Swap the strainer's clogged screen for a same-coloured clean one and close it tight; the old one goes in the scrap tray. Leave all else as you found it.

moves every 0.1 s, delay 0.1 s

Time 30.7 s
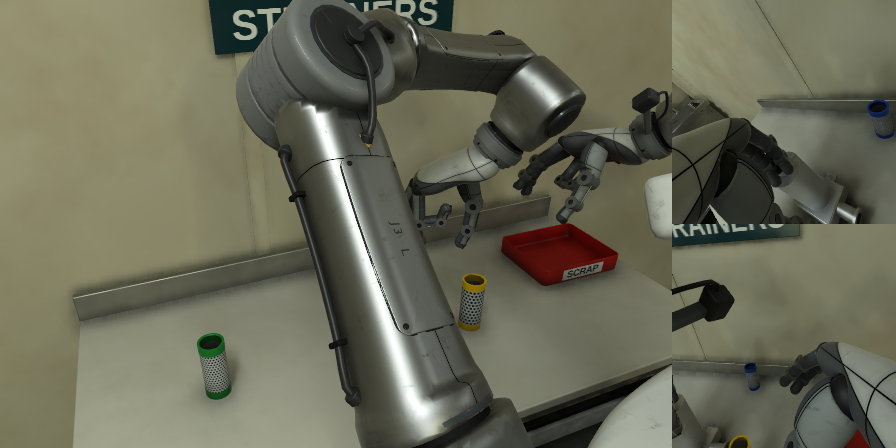C529 R571592428441580487478500597083t510501634i525600636m506600635r489543571e688581416 L531600416499600500598501478042t513481634i526420635m505426633r489456571e491531357

L482502513m502485503
L479502505m501485503
L479501494m500488502
L483499486
L489498481m499504500
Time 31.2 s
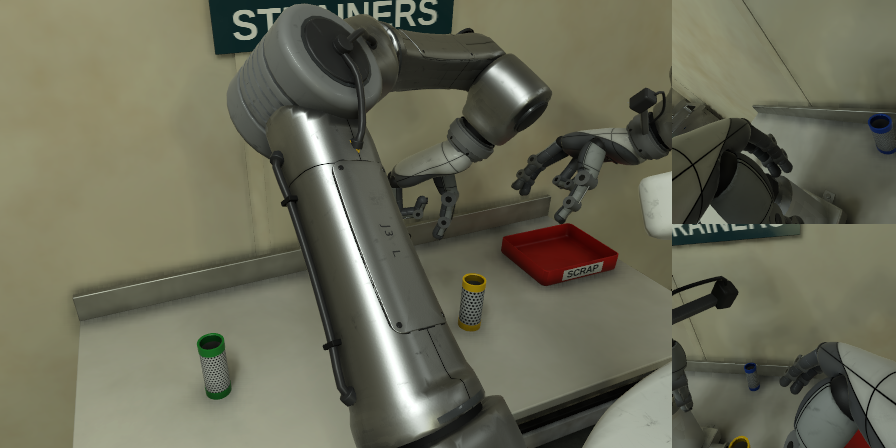C529 R571593429441580486477500597083t510501634i525600636m506600635r489543571e688581417 L523601422500600500597500477051t513481634i526418635m508411636r489456571e488532357

L494499479m499507499
L496499478m499507499
L498499477m499506499
L503499477i499504500
L509498479i498506500m500501500
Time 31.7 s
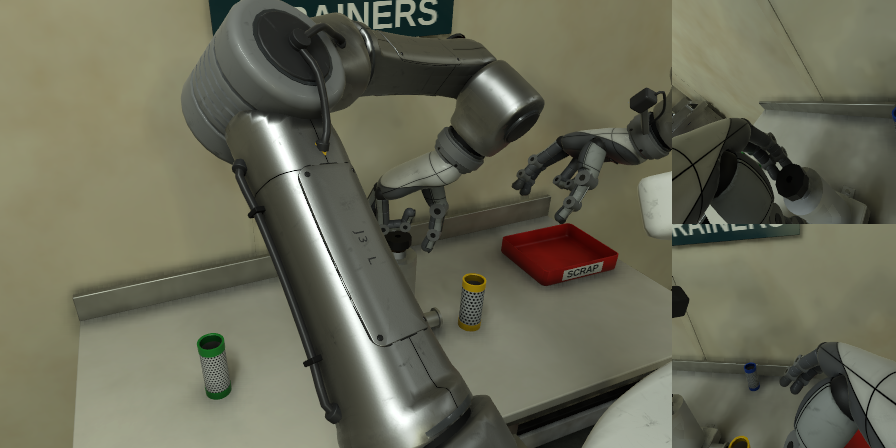C529 R571593429441580486478500597083t510501634i525600636m506600635r489543571e688581416 L519601412500600501597500477050t513481634i527413635m507417635r489456571e481530350

L516499486i499507500
L520499494i499507499m500499500
L520500504
L517499511i500502500e517500512
L512499517
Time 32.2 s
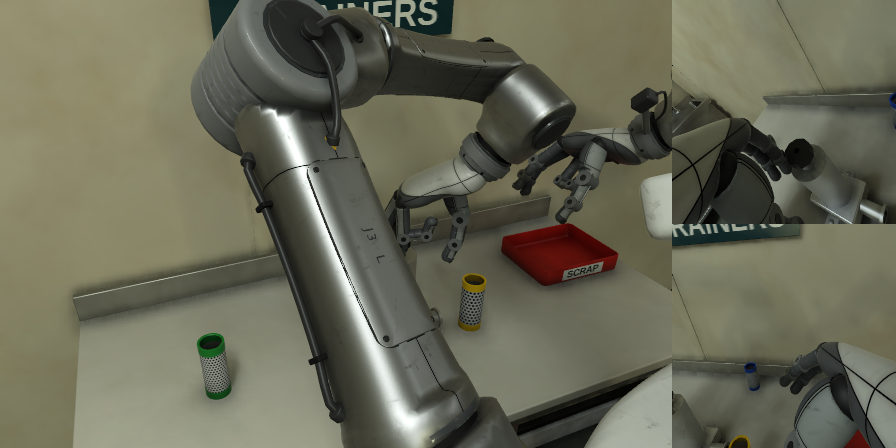C529 R571592428441580486478500597083t510501634i525600636m506600635r489543571e689581416 L526601406499600500597501478047t513481634i524420635m506417635r489456571e485529351

L507500520i502497501
L503501522i503495500
L500501523i503494500
L494502523i501497500m502491502
L488502520i499499500m502488503
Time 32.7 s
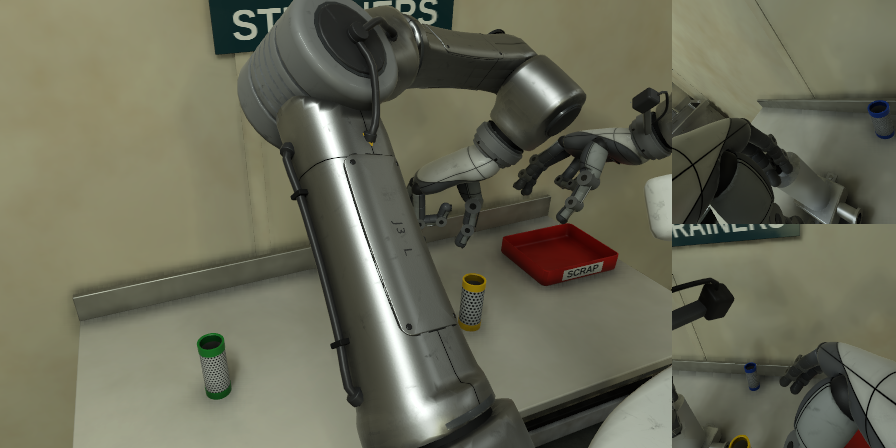C529 R571592428441580487478500597083t510501634i525600636m506600635r489543571e688581416 L531600416499600500598501478043t513481634i526418635m505426633r489456571e492530356

L482502513m502486504
L479502505m502486504
L479501495m501488503
L483499487m500494501
L489499481m499503499
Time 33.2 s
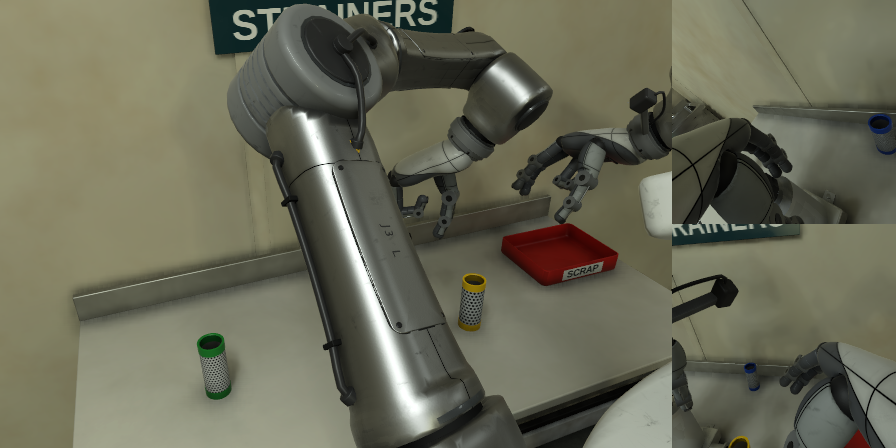C529 R571593429441580486477500597083t510501634i525600636m506600635r489543571e688581416 L523601422500600500597500477051t513481634i526417635m509412637r489456571e488533357

L493499480m498507498
L496499486
L499499494m499506499
Lm500505499
Li500502500m500505499
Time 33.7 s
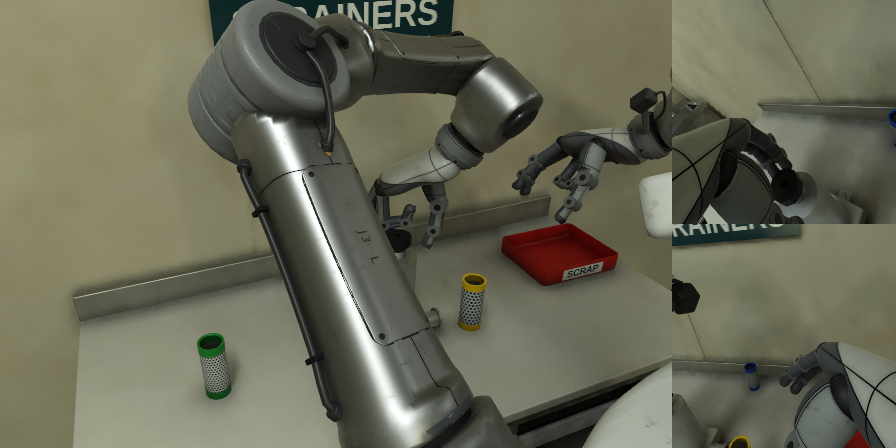C529 R571592428441580486478500597083t510501634i525600636m506600635r489543571e688581416 L519601416500600501597500477050t513481634i526416635m507415636r489456571e482531352

L501499497i500503500m500506499
L500499489
L500499481m500506499
L504499477i498505500m500505499e498494491
L509498479i498507500m500499500e503493494
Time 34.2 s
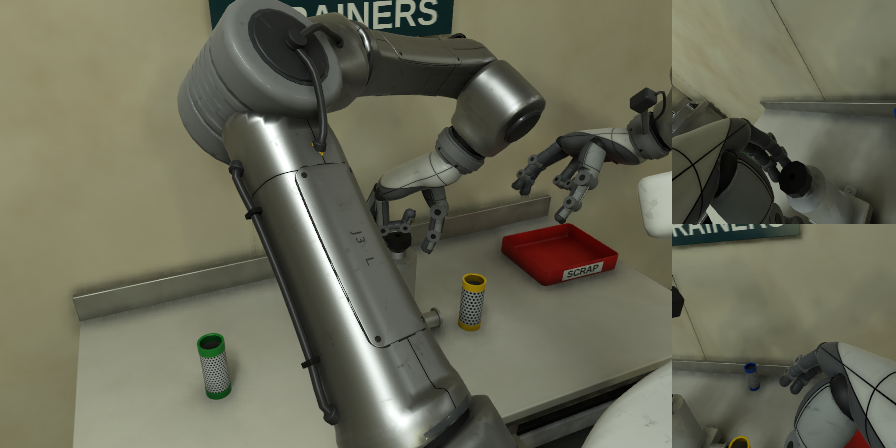C529 R571593428441580486477500597083t510501634i525600636m506600635r489543571e689581416 L519601411500600500597500477049t513481634i527413636m507420635r489456571e481530350

L516498486i498508500m500497501
L520499494i499507500
L519500504m500498500
L517500511i501502500m500499500
L512500517i502499500
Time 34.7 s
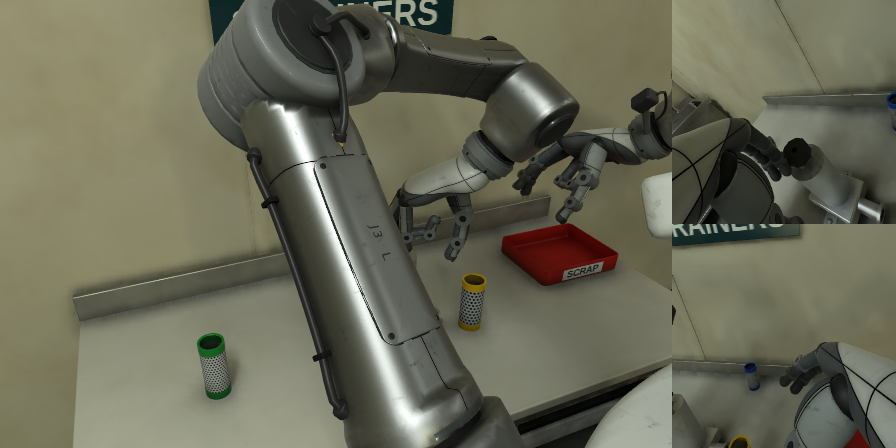C529 R571592428441580486478500597083t510501634i525600636m506600635r489543571e689581416 L527600407499600500597501478045t513481634i523422636m507418635r489456571e485528350

L507500520
L503500522i503494500
L500500523i502494500
L494502523m502491502
L488502520i499499500m502488503
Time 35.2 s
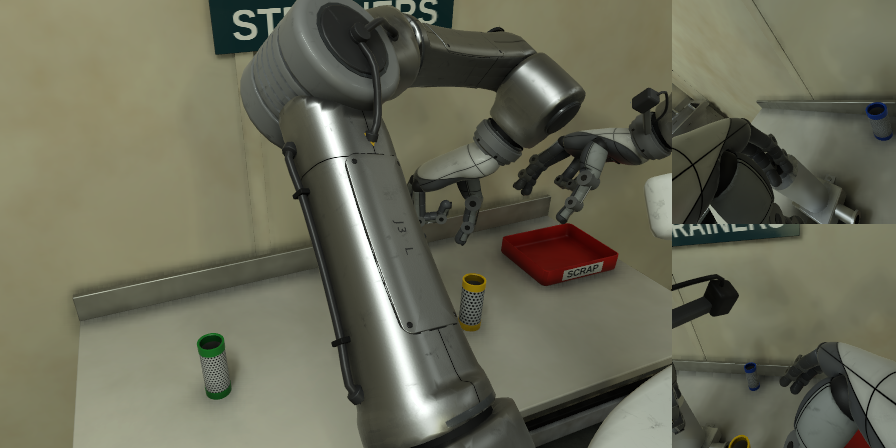C529 R571592428441580486478500597083t510501634i525600636m506600635r489543571e688581416 L531600417499600500598501478043t513481634i526418635m506426633r489456571e492530356

L482502513m502486503
L479502505m501486503
L479501495m500489502
L483499487m499495501e486497488
L489499481m499504499
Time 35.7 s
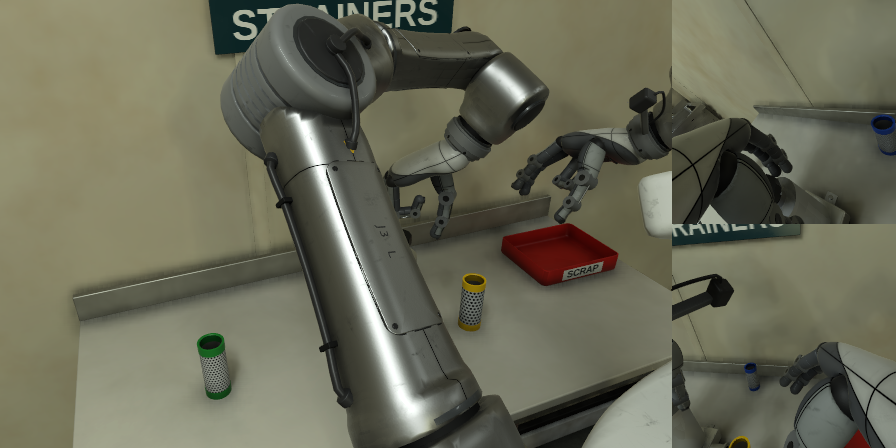C529 R571592428441580486477500597083t510501634i525600636m506600635r489543571e688581416 L522601422500600500597500477051t513481634i525417635m508410637r489456571e488533357

L493499478m499507499
L496499478m499507499
L498499477m499506499
L503498477m500504499
L509498479i499506500m500501500
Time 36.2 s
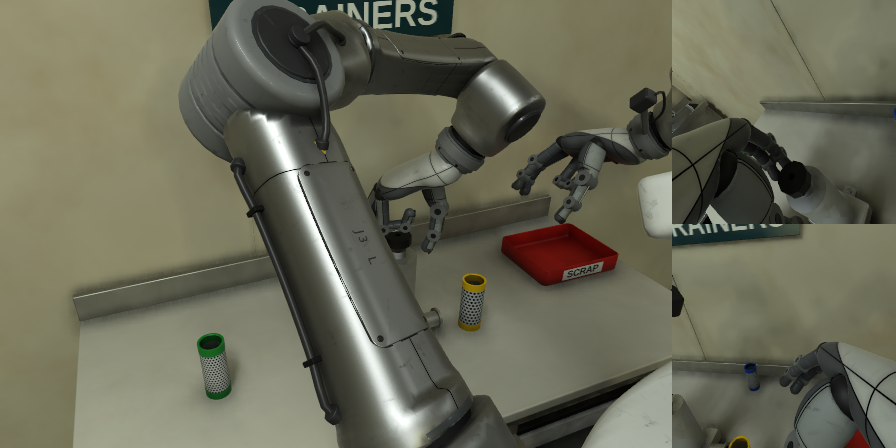C529 R571593428441580486477500597083t510501634i525600636m506600635r489543571e688581416 L518601411500600501597500477050t513481634i526413636m507418635r489456571e481530350

L516499485i499507499m500499500
L520500493i500507499
L520500504
L517499511i500501500
L512499517
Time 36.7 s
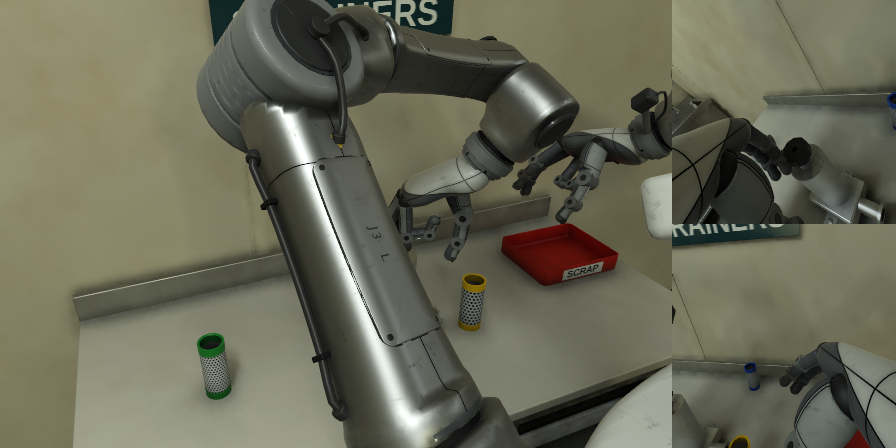C529 R571592428441580486478500597083t510501634i525600636m506600635r489543571e689581416 L527600407499600500597501478046t513481634i524422634m507417635r489456571e485528350

L507500520i501497501e514504513
L503500521i501495501
L501501523i501495501
L495502522i500498500m502493502
L489502519m502490503
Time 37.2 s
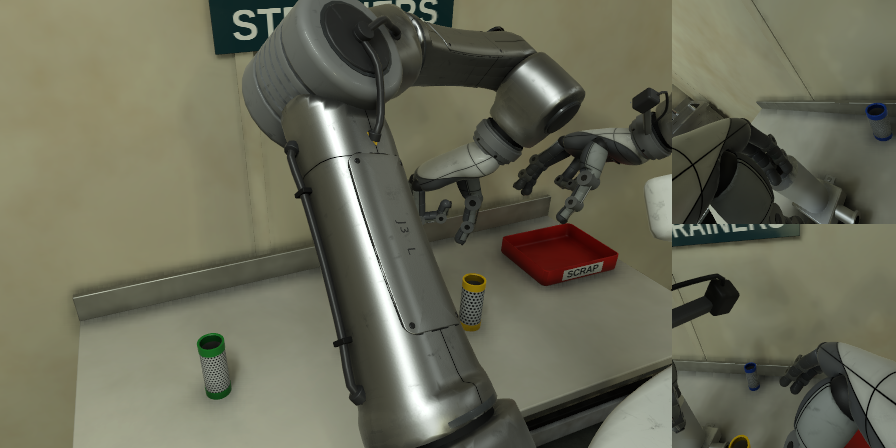C529 R571592428441580487478500597083t510501634i525600636m506600635r489543571e688581416 L531600416499600500597501478044t513481634i526418636m506424633r489456571e492530356

L482502512m501489504
L479501504m500490503
L480500494m500494501
L484499487m499498500
L489499482m499500499
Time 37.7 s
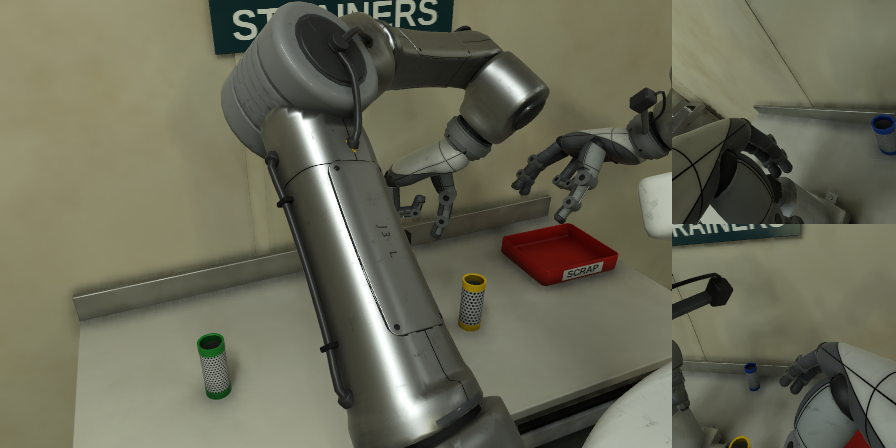C529 R571592428441580486477500597083t510501634i525600636m506600635r489543571e688581416 L522600421500600500597500477051t513481634i525417635m508412637r489456571e488532356

L492499481m499503499
L491499487m500504499
L490499496m500504499
L493499500m500503500
L497500500
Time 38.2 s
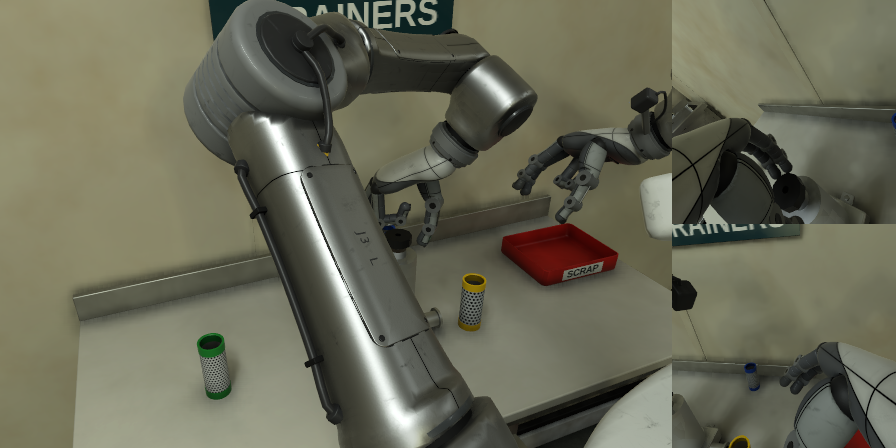C529 R571592428441580486478500597083t510501634i525600636m506600635r489543571e688581416 L517600416500600500597500477049t513481634i525417635m507415635r489456571e482531351

hold
Lm500501500
L500499498i500502500m500503499
Lt501496501i500505500m500506500
Lt501492501i500508500m500508500
Lt502490500i500510500m500510500
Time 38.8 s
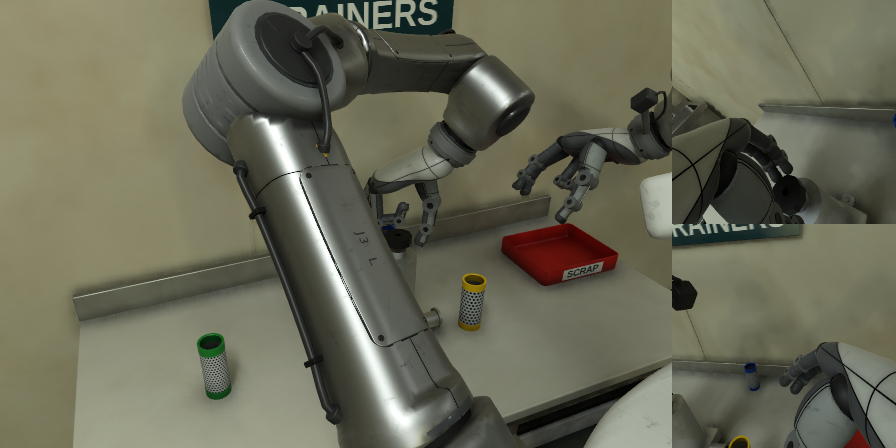C529 R571592428441580486478500597083t510501634i525600636m506600635r489543571e688581416 L517600416500600500597500477042t514479634i525421635m507421635r489456571e482531351

Lt502489500i500510500m500510500
Lt500496499i500501500m500502499
Lt501487497i499504498m500505497r500500498
Lt502479494i498509497m499509496r500500497
L500499498500498500500t502477493i499511497m499511496r500500497
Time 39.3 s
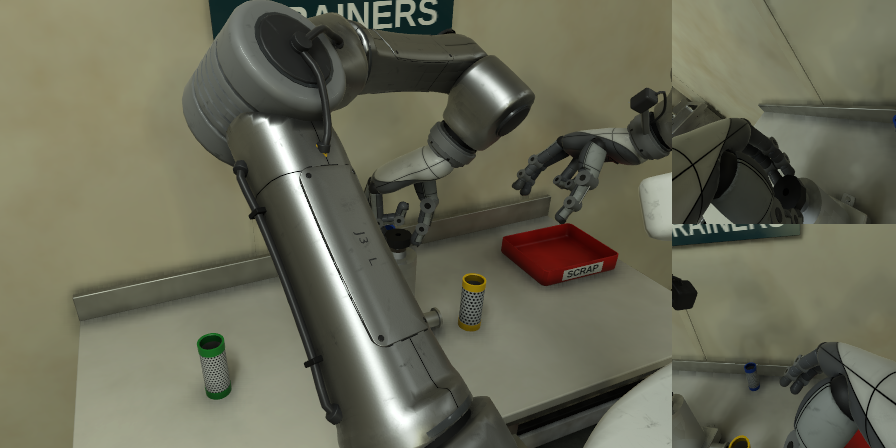C529 R571592428441580486478500597083t510501634i525600636m506600635r489543571e688581416 L517600416500600500597500477034t514475634i526425636m507425636r489456571e482531351

L499499498500491500500t502477494i499513497m499513496r500500497
L499499499500483500500t502477494r500500497e513499508
L500499499500476500500t502477494r500500497e523494509
L500498499500472500500t502477493r500499497e529491508
L500497499501475500500t502476493r500499497e526493506
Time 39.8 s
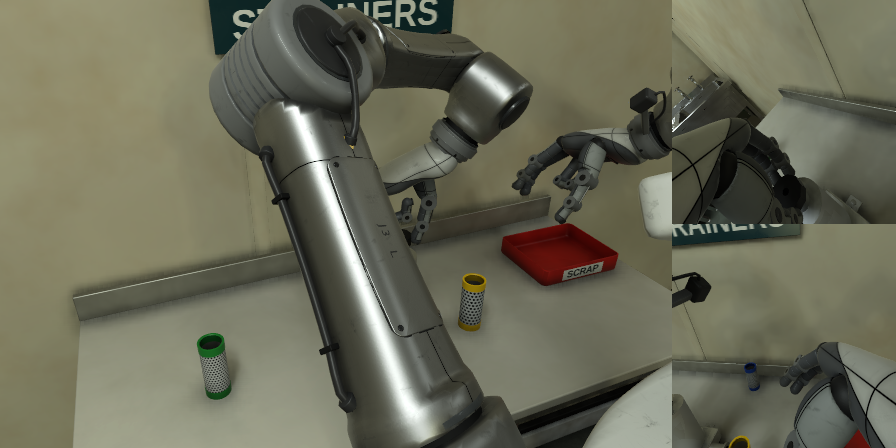C529 R571593428441580486478500597083t510501634i525600636m506600635r489543571e688581416 L517600416500600500600500505032t515474634i526426635m506426636r489456565e487530354

L499496499501481500500t502477494r500499497
L499493498500489500500t502477494e511498503
L499491498500495500500t502477494r500499498e509495500
L500493498t502477494e506496499
Lt502477494r500498499
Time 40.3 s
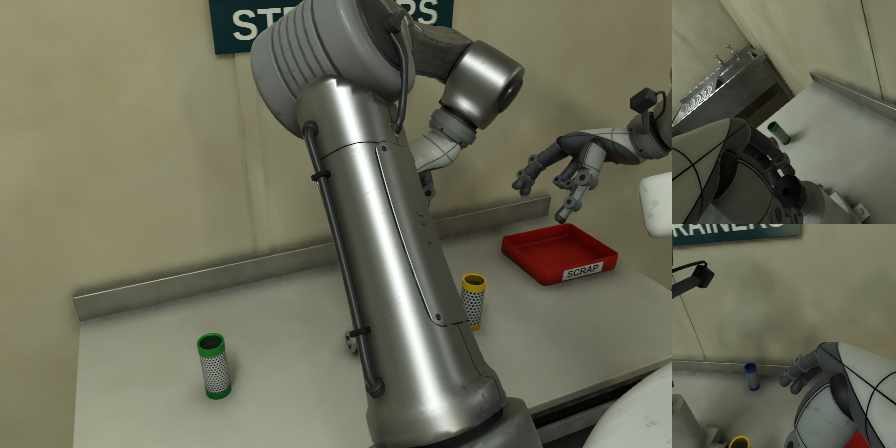C529 R571592428441580486477500597083t510501634i525600636m506600635r489543571e688581416 L517597416500600500596500529032t515474634i526426635m506426636r489455561e496527354

Lt502476494
Lt502476493
Lt502476493
Lt501476493
Rt501503500i500498500m500497500 L499492498t501476493
Rt501505500i500496500m500495500 L498480498t501476493e509491493
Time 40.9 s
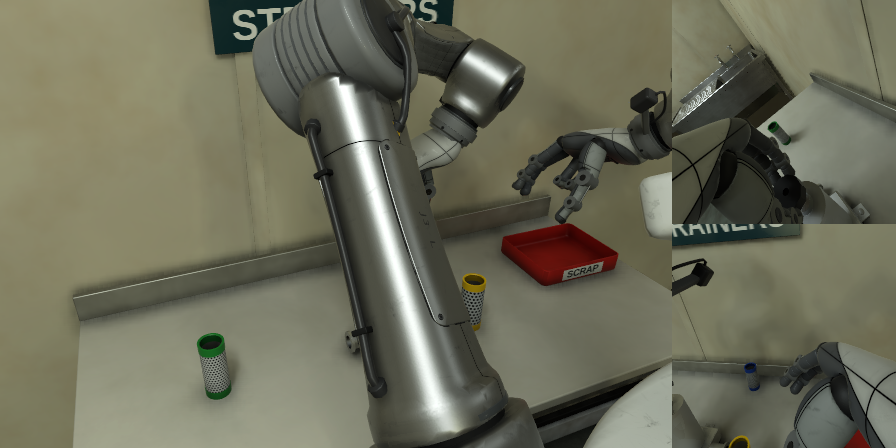C529 R571592428441580486478500597083t510501634i525600636m506600635r489543571e688581416 L517597416500600500596500529032t515474634i526426635m506426636r489453560e496526354

Ri500496500 L491473498503502500500t501476493i498512497m500512496e507484483
Rt500501500i500501500m500499500 L481474496508506501500t501476493e493483474
Rt500509500i500497500m500496500r500500499 L466481493514510501500t501476494e473487464
Rt500501500i500499500m500499500r500501500 L452490492518513501500t501476493e454494456
R491501496t500503500m500498500 L443496492520514501500t501476493
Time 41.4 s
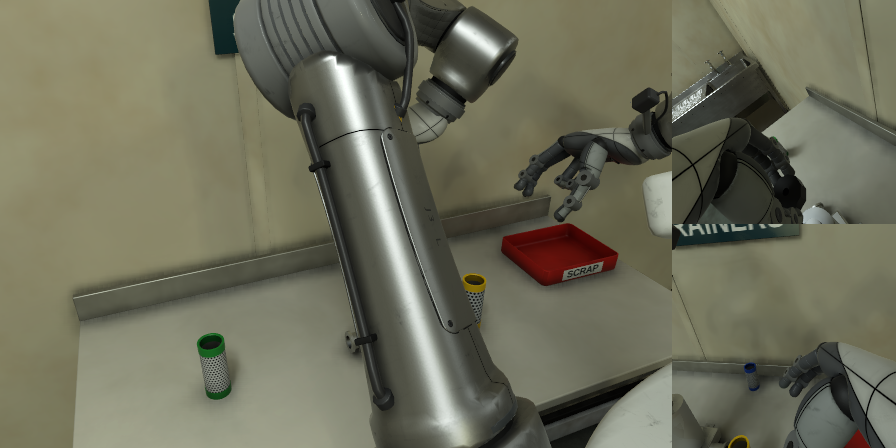C529 R571592428441580486477500597073t511507634i525597636m506595635r489543571e688581416 L509587416500599511598498521032t515474634i526426635m506426636r489453560e492519342

R479504493t500497500i500499500m500501500r500500501 L439500492519514501500t501476493
R466507490i500499500 L438502493517512502500t501476493
R455509487 L438505493514510501500t501476493
R449511484 L438506493511508501500t501476493e460521460
R447511482 L438507493510507501500t501476493e465523463
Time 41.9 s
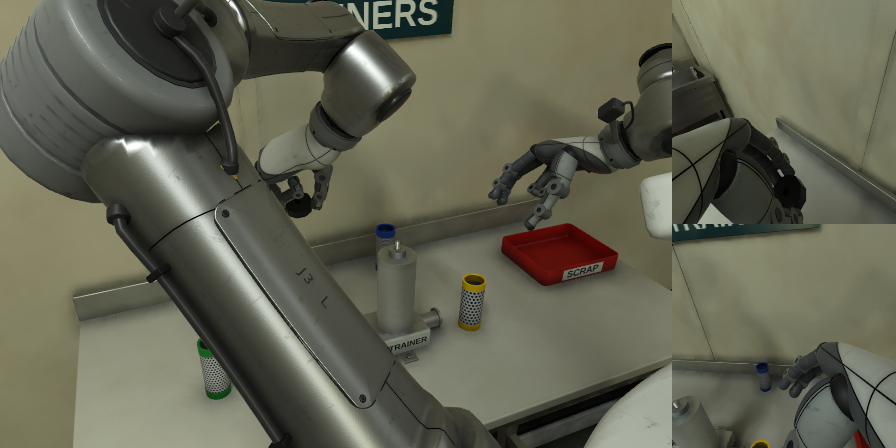C529 R558595426441580486477500597071t512507634i525595636m506594635r489543572e671585431 L478587416507591541600494496032t515474634i526426635m506426636r489453560e463524318

R449511483500500501500 L439507493510506501500t501477493e468526465
R452513484 L438507493510506501500t501477493e470528467
R457516486 L438507494509506501500t501477493
R464520488 L438507494509506501500t501477494
R471522491 L440508495509506501500t501477494
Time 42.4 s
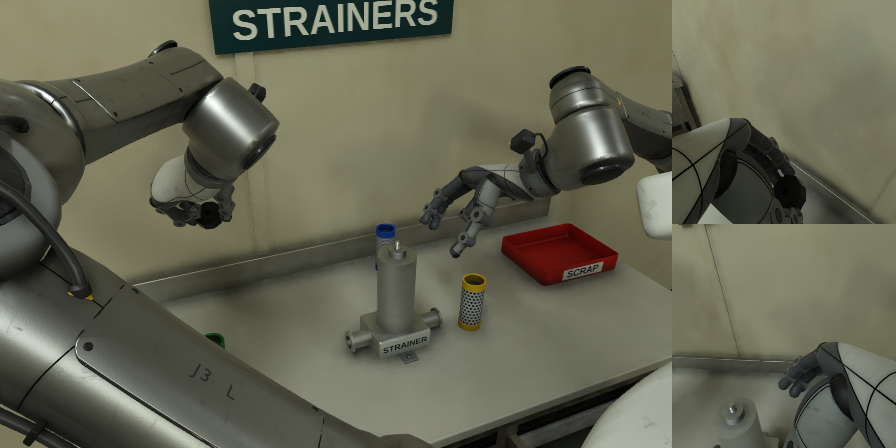C529 R534602420441579486477500597071t511507634i525595636m506594635r489543572e637587445 L449590416512584553599496484032t515474634i526426635m506426636r489453560e445538300

R478523493 L443507495509506501500t501477494
R483522494 L452505496508505501500t501477494
R486521494 L464503496506503501500t500476494e493514492
R490515496 L478501498504501501500t500476494
Lt500476494
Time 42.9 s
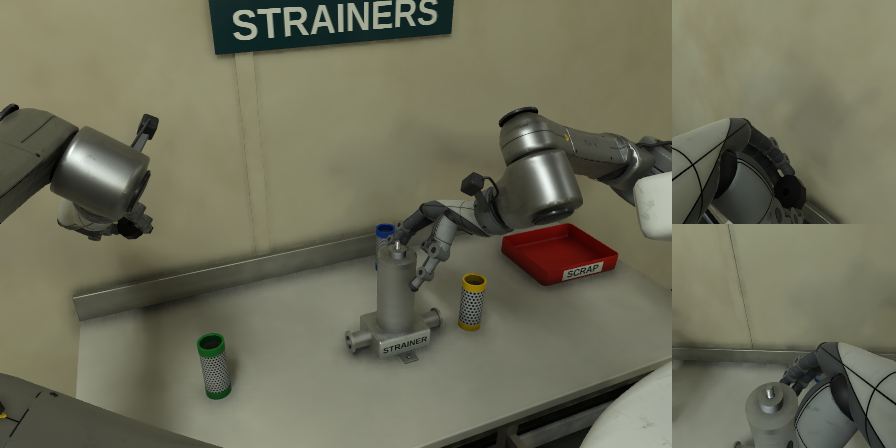C529 R518615416441579486477500597071t511507634i525595636m506594635r489543572e623593448 L418594416518575563596499473032t514474634i526426635m506426636r489453560e436551290

R501501500 L500499500501500500500t500476493
Lt500476493
Lt500476493
Lt500476493
Lt500476493
R502499500 L503498501t500476493
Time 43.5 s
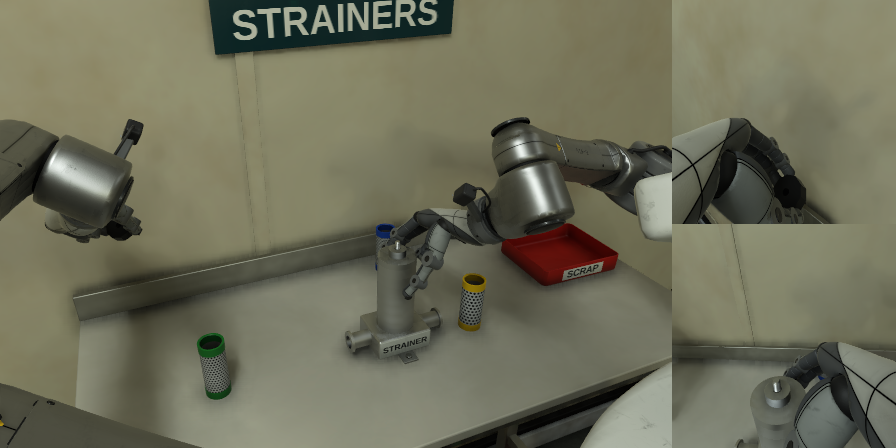C529 R517617416441579486477500597071t511507634i525595636m506594635r489543572e621595448 L416594416519574565596500472032t515474634i526426635m506426636r489453560e436552289

R502499501 Lt500476493
Lt500476493
R502499500 L502499500t500476493
Lt500476493
Rt500501500i500499500m500498500 Lt500476493
Rt501505500i500496500m500495500 Lt500476493
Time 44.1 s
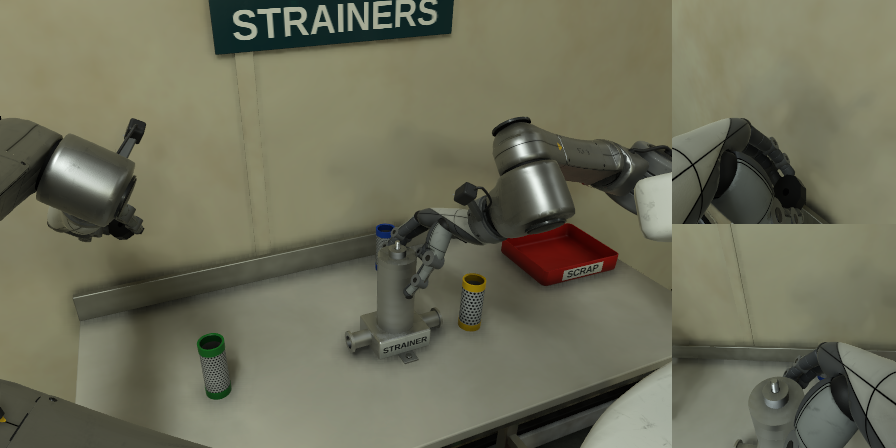C529 R517617416441579486477500597071t511507634i525595636m506594635r489543572e622595448 L416594417519574565596500472032t515474634i526426635m506426636r489453560e436551290

Rt501508500i500493500m500492500 Lt500476493
Rt502510500i500490500m501490500 Lt500477493
Rt502511500i500489500m501489500 Lt500477493m500512496
Rt500501500i500489500m500493500 Lt500477493
Rt500504499i500498499m500497499r500500499 Lt500477494
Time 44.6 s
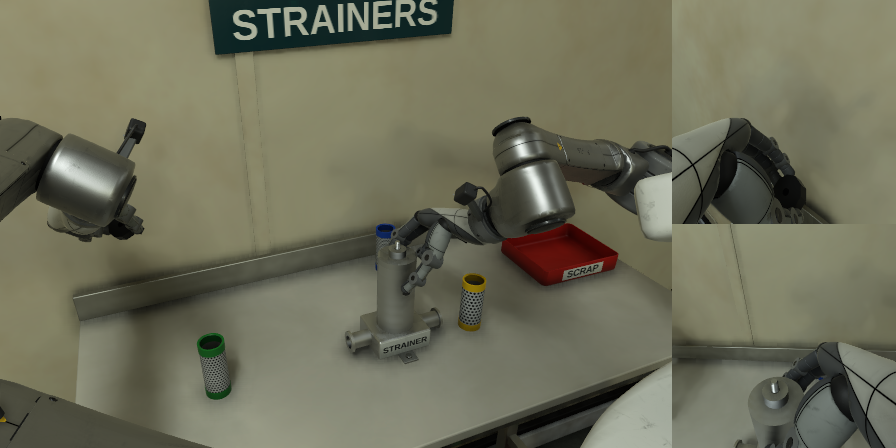C529 R517617416441579486477500597053t513515634i526584636m507584636r489543572e622595448 L417594417519574565596500472032t515474634i526426635m507426636r489453560e436551290

Rt501518497i499494498m499493497r500500497 Lt499477494
Rt503531494i499489498m499488496r500500497 Lt499477494
Rt503532493i498486498m499486496r500500497 Lt499476494
R501496500t503533492i498483497m500483495r500500497 Lt499476494
R501485500t503532493m500483496r500500497 Lt499476493
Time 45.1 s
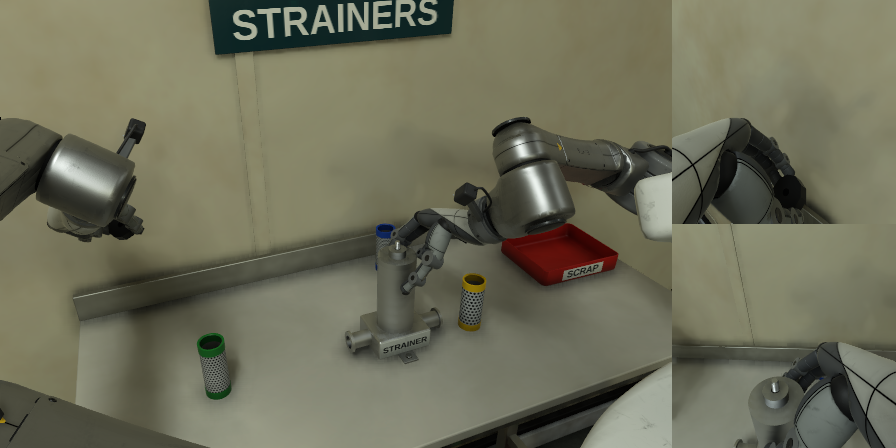C529 R517617416441579486477500597051t513517634i526584635m506584635r489544568e622595448 L416594416519574565596500472032t514474634i526426635m507426636r489453560e436551290

R501471500t503532493r500500497 Lt499476493
R502456499t503533492r500501497 Lt499476493
R502446499t503533492i499484497r500501497 Lt499476493
R502442499t503533492r500501497 Lt499476493
R502443499t503533492 Lt499476493
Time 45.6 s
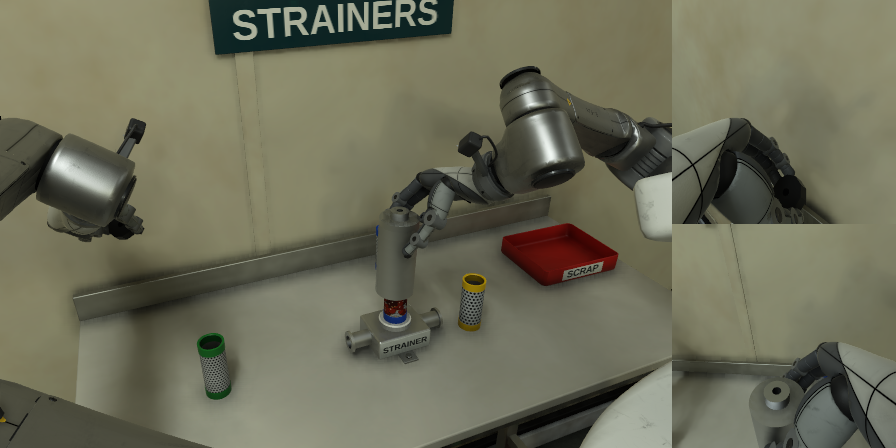C529 R517598416441579486477500597051t513516634i526583635m506583635r489545563e620585447 L416594417519574565596500472032t514474634i526426635m507426636r489453560e436551289

R501447497t503533492r500501498 Lt499476493
R499453493500499501500t503533492 Lt499476493
R495466480500496501500t503533492r500502499 Lt499476493
R491482468500494501500t502533492 Lt499476493
R488499459500492501500t502533492 Lt499476493
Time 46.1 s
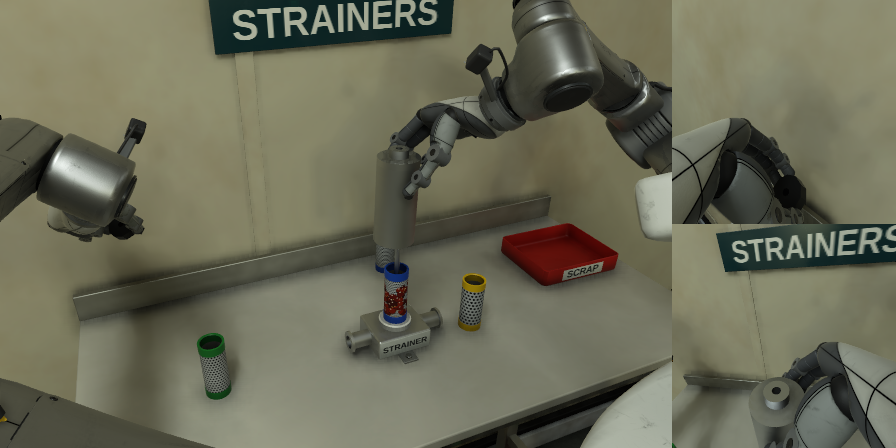C529 R516576413441579484475500597051t513516634i526583635m506583635r489546560e616570443 L417594417519574565596500472032t514474634i526426635m507426636r489453560e436551290

R486512456500490501500t502533492 Lt499476493
R488526460500490500500t502533492 Lt499476493
R490536467500491500500t502533492 Lt499476493
R492542471500492500500t502533492e477527502 Lt499476493
R493543472500492501500t502533492i498484497 Lt499476493
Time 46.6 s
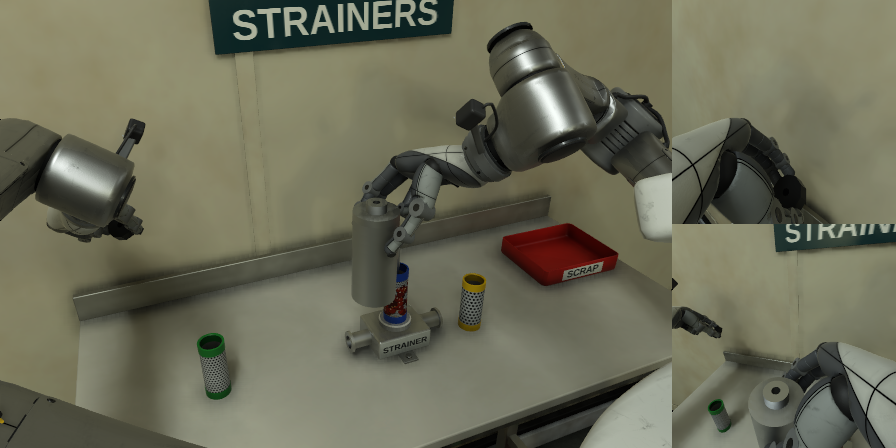C529 R507588391444579475459500591051t513516634i526583635m506583635r489547560e601572442 L416594416519574565596500472032t514474634i526426635m507426636r489453560e436551290

R494543475500493501500t502533492 Lt499476493
R495541479499494500500t502533492 Lt499476493
R497540485499496500500t502533492 Lt499476493
R499539491500498500500t502533492 Lt499476493
R501537496t502533492 Lt499476493
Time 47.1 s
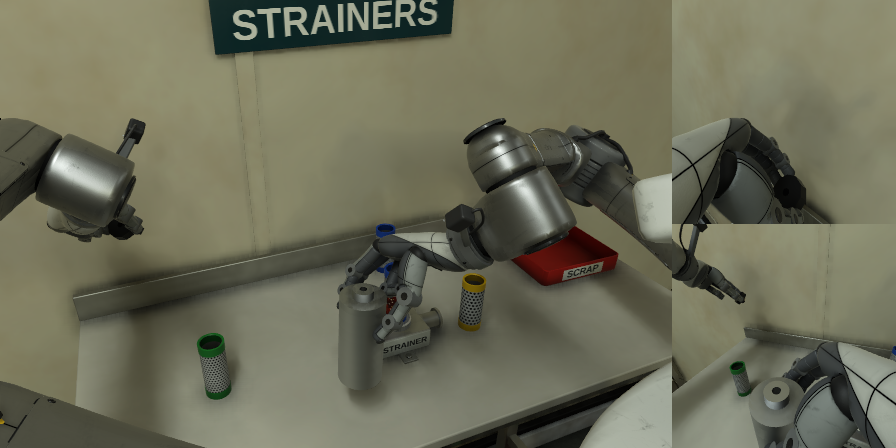C529 R503611380447579469449500586051t513516634i526583635m506583636r489547560e592586443 L416594416519574565596500472032t514474634i526426635m507426636r489453560e436551290

R502532498500499500500t502533492 Lt499476493
R502524499t502533492 Lt499476493
R502515500t502533492 Lt499476493
R502506500t502533492 Lt499476493
Rt502533492 Lt499476493
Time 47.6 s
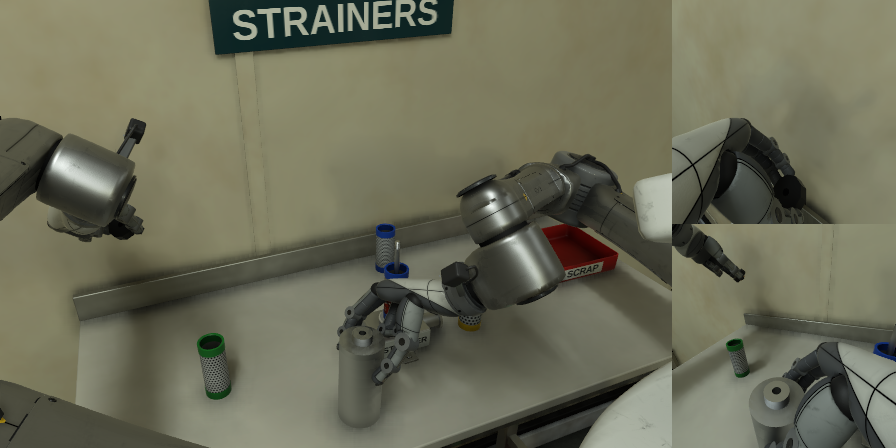C529 R502625379447579468449500586051t513516634i526583635m506583635r489547560e591596443 L416594417519574565596500472032t514474634i526426635m507426636r489453560e436551290

Rt502533492 Lt499477493
Rt502533492 Lt499477493
R501501500t501525495i498488498m500488497 Lt499477493
Rt500509499i499496499m500496499 Lt499477494
R502500501t500499500i500501500m500501500 Lt499477494
R503499501 Lt499477494
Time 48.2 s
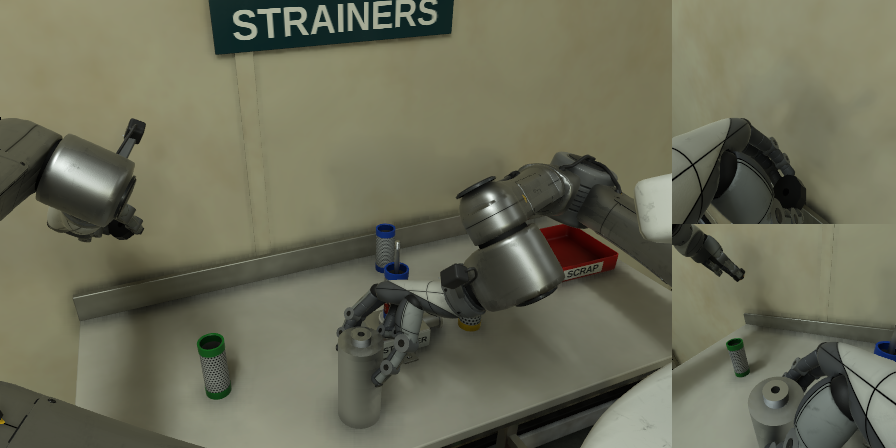C529 R502625379447579468449500586052t513516634i526584635m507584636r489547560e591596443 L416594416519574565596500472032t514474634i526426635m507426636r489453560e436551290

R503498501 Lt499476494
R503496501t500499500i500501500m500501500 Lt498476494
R505494501t500497500i500502500m500503500 Lt498476493
R510486505t499494500i500506500m500506500r500498503 Lt498476493
R515478509t499493500i500508500m500508500r500497507 Lt498476493
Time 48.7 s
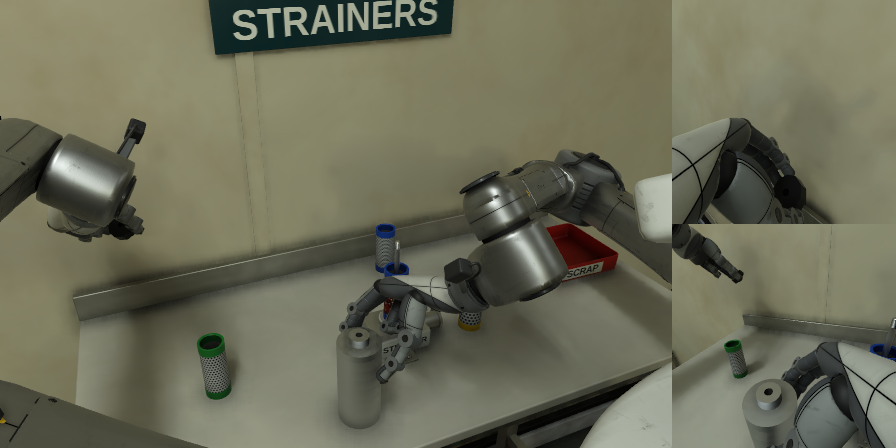C529 R504624380447579468449500586058t512513634i526587635m507587636r489547560e592596444 L416594417519574565596500472032t514474634i526426635m507426636r489453560e436551290

R520467514500501500500t499496500r500497507 Lt498476493
R523460518500502500500t500499500i500502500r500499506 Lt498476493
R521457523500504500500r500500504 Lt498476493
R518458527500506500500r500500503 Lt498476493
R517466534500509499500 Lt498477493
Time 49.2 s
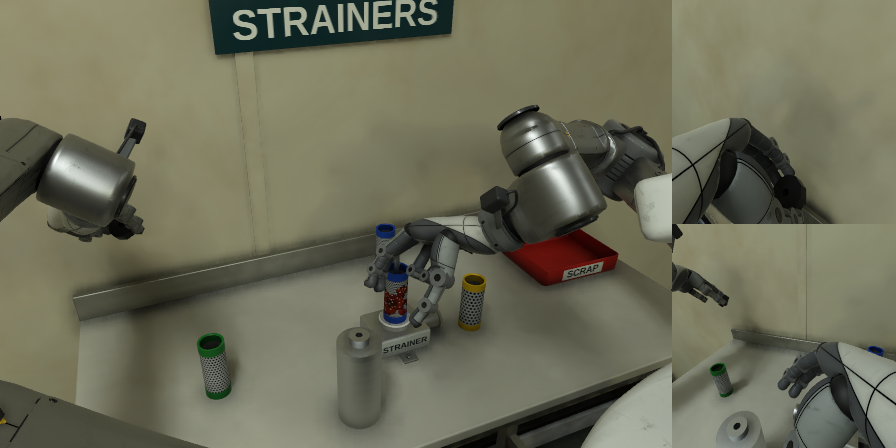C529 R514605389446579471453500588070t512508634i526594636m507594636r489544570e606585446 L417594416519574565596500472032t514474634i526426635m507426636r489453560e436551290

R519476540500511499500 Lt498477493
R520490544501512499500 Lt498477493
R520503545501512499500 Lt498477494
R516519539500511500500 Lt498477494
R510530530500509500500 Lt498477494
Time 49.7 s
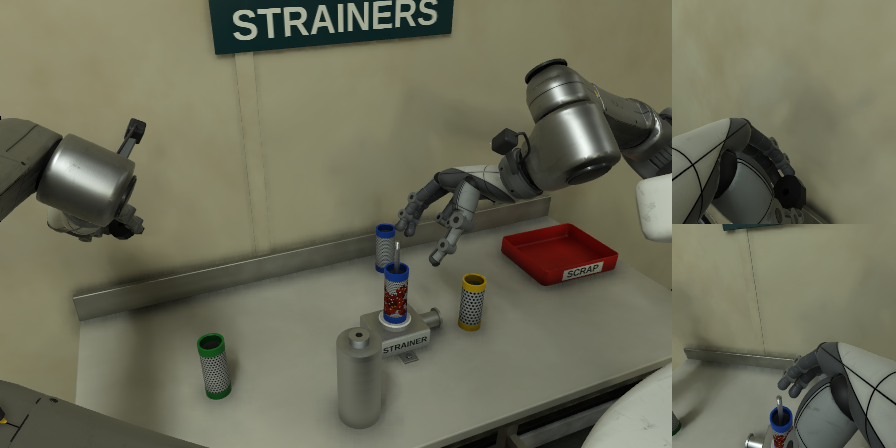C529 R525599411442580482471500596070t512508634i526594636m507594636r489544571e625581446 L417594417519574565596500472032t514474634i526426635m507426636r489453560e436551290

R500535517501506500500 Lt498476494
R491533506501503499500 Lt498476494
R486529499 Lt498476493
R485525496500501500500 Lt498476493
R486521495 Lt498476493
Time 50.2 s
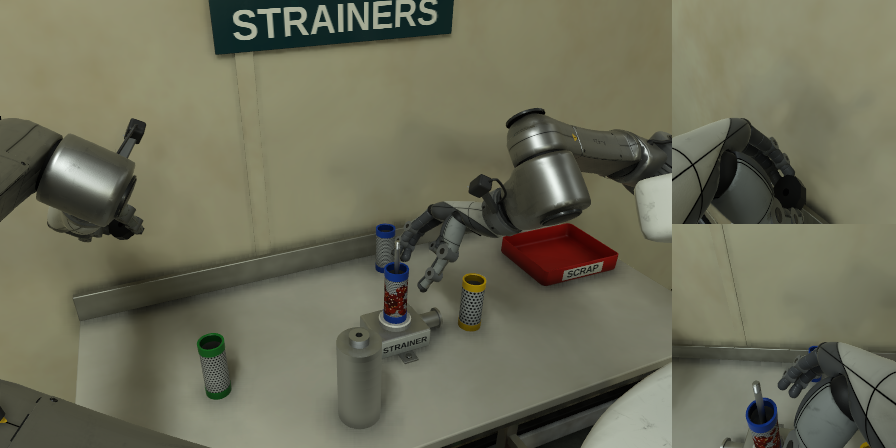C529 R522616417442580487478500598070t512508634i526594636m507594636r489544571e628591447 L416594417519574565596500472032t514474634i526426635m507426636r489453560e436551290

R488517495 Lt498476493
R493510497 Lt498476493
Lt498476493
Lt498477493
Lt498477493
Rt500502500i499499500m500498500 Lt498477493
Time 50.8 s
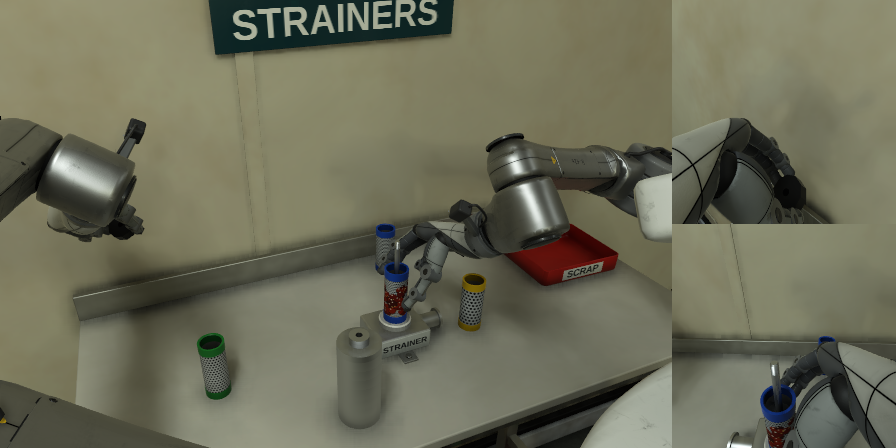C529 R517622416441580487479500598070t512508634i526594636m507594636r489544571e621596448 L416594417519574565596500472032t514474634i526426635m507426636r489453560e436551290

Rt501505500i499495500m500495500 Lt498477494
Rt501508500i500492500m500492500 Lt498477494
Rt502510500i500490500m500490500 Lt498477494
Rt502510500i500489500m500489500 Lt498476494
Rt502510500i500489500m500489500 Lt498476494
Rt502509500i500489500m500489500 Lt498476493
